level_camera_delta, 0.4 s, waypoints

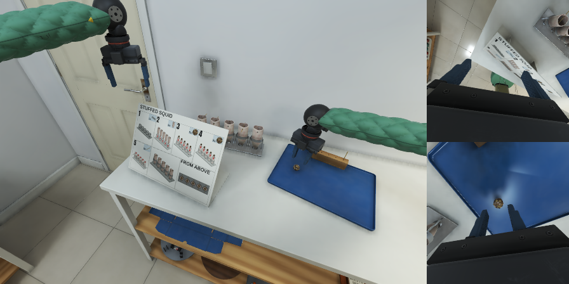R 372 563 578, 0 100 0, 64 0 -76, 43. L -299 262 656, 0 100 0, 100 0 0, 110. Base. Camera 636, 0 63 77, 100 0 0

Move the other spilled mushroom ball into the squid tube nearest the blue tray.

R500510499500500500500 L500500500500500500500 B500500500
